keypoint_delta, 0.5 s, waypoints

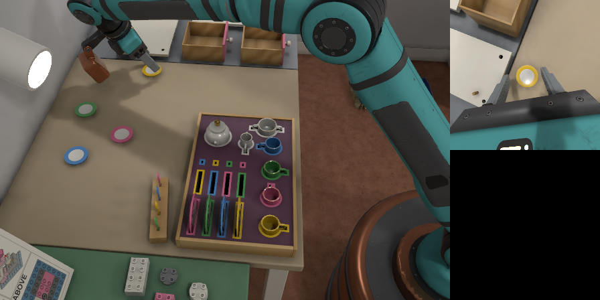R -201 690 890, 41 88 22, 48 0 -88, 64. Camera 731, 0 77 64, 100 0 0

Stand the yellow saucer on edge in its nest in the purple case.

R500525498499501500499501500
